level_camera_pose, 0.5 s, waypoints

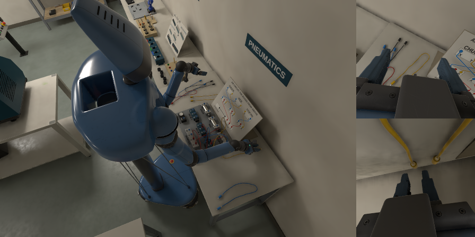R 433 1292 608, 80 57 16, -19 0 98, 26. L 68 996 1121, 59 64 49, 64 0 -77, 94. Base. Camera 2134, -8 82 57, 100 10 0
R608823402580557516481500598026 L517749530559564549564500423094 B500500500

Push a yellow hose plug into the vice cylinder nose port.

R613828403580557518478500597019
